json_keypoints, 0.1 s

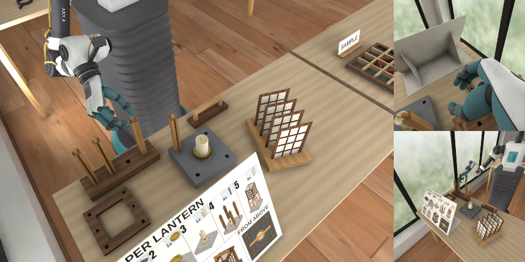R 536 -339 255, 54 42 -73, 61 -79 -1, 31, tips 15 24 124, 24 70 125, 7 70 125, -10 40 66, -21 39 60. Base. Camera 1049 -518 833, -47 39 -79, 67 74 -3
{"arm": {"points": [471.6, -389.6, 342.4, 520.5, -318.4, 255.3, 552.0, -358.9, 254.9], "thumb": [15.3, 23.7, 124.3], "index": [23.9, 69.9, 125.1], "middle": [6.7, 70.1, 125.3], "ring": [-9.8, 40.1, 66.2], "little": [-21.1, 38.8, 59.8]}, "base": [0.0, 0.0, 0.000]}

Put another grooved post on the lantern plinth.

{"arm": {"points": [437.4, -397.4, 344.2, 499.1, -336.8, 257.1, 522.5, -382.7, 257.0], "thumb": [15.3, 23.3, 124.3], "index": [23.9, 70.0, 125.1], "middle": [6.6, 70.8, 125.4], "ring": [-9.8, 40.2, 65.9], "little": [-20.9, 39.2, 59.4]}, "base": [-0.1, 0.2, 0.000]}
